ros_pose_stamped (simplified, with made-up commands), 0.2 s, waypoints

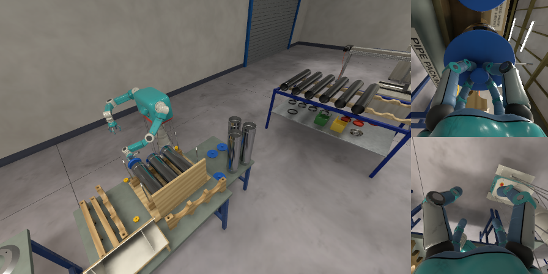R 452 -137 345, 0 0 -100, -87 49 0, 79, tips 0 -46 123, 47 0 123, 0 46 123, -47 0 123. L 496 365 252, 7 100 -1, -72 6 69, 20, tips 0 16 122, 16 0 122, 0 -17 122, -17 0 122. Base. Camera 711 1682 1464, -50 -58 -64, -73 68 -4
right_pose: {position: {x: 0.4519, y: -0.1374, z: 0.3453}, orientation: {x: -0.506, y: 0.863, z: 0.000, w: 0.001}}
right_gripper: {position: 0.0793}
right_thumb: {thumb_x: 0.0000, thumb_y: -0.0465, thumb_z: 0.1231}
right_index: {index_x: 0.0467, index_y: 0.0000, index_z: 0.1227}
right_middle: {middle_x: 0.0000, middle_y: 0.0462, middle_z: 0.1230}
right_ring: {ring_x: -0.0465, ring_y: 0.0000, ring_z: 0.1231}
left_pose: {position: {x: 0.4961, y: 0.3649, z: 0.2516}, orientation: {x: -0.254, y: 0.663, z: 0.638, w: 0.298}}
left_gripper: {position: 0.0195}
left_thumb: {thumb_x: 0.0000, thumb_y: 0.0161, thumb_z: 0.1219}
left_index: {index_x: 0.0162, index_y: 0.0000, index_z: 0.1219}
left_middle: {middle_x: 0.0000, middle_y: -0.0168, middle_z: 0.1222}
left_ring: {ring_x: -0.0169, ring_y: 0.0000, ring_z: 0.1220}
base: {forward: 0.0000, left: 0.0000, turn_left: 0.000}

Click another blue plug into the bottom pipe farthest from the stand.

right_pose: {position: {x: 0.4521, y: -0.1374, z: 0.3452}, orientation: {x: -0.506, y: 0.863, z: 0.000, w: 0.001}}
right_gripper: {position: 0.0795}
right_thumb: {thumb_x: 0.0000, thumb_y: -0.0467, thumb_z: 0.1231}
right_index: {index_x: 0.0470, index_y: 0.0000, index_z: 0.1227}
right_middle: {middle_x: 0.0000, middle_y: 0.0463, middle_z: 0.1230}
right_ring: {ring_x: -0.0468, ring_y: 0.0000, ring_z: 0.1231}
left_pose: {position: {x: 0.4969, y: 0.3808, z: 0.2531}, orientation: {x: -0.255, y: 0.643, z: 0.658, w: 0.299}}
left_gripper: {position: 0.0040}
left_thumb: {thumb_x: 0.0000, thumb_y: -0.0002, thumb_z: 0.1127}
left_index: {index_x: -0.0048, index_y: 0.0020, index_z: 0.1099}
left_middle: {middle_x: -0.0010, middle_y: 0.0072, middle_z: 0.1072}
left_ring: {ring_x: 0.0061, ring_y: 0.0020, ring_z: 0.1080}
base: {forward: 0.0002, left: 0.0000, turn_left: 0.000}
